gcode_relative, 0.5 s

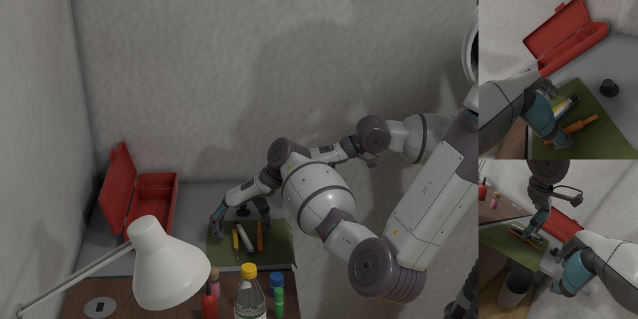R 511 -135 58, 35 13 -93, 87 32 37, 43, tips 22 26 153, 30 89 155, 6 90 155. L 616 51 33, 1 1 -100, -93 -37 -1, 102, tips 21 3 153, 30 -119 154, 5 -119 154. Base. Camera 69 1449 1043, 32 -82 -47, -94 -35 -4

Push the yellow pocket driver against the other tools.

T2 G91 G1 X0.2 Y0.2 Z-5.6 A0.0 B0.0 C0.0 S101.7
